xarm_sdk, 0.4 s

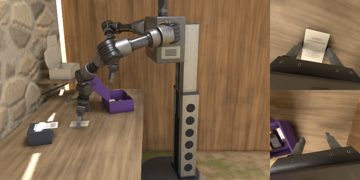R 386 -270 132, 21 2 -98, 11 -99 0, 70. L 601 243 14, 21 -2 -98, -10 -99 0, 84. Base. Camera 485 1692 617, -14 -95 -28, -99 15 -2
right.set_servo_cartesian([386.2, -270.4, 132.1, 179.8, -12.2, 6.3])
right.set_gripper_position(539)
left.set_servo_cartesian([601.4, 243.2, 13.8, -180.0, -12.0, -5.9])
left.set_gripper_position(651)
base.move(0.0, 0.0, 0.0)

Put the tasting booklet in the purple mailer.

right.set_servo_cartesian([386.3, -270.4, 132.1, 179.8, -12.2, 6.3])
left.set_servo_cartesian([601.5, 243.1, 13.7, -180.0, -12.0, -5.9])
left.set_gripper_position(605)
base.move(0.1, 0.0, 0.0)
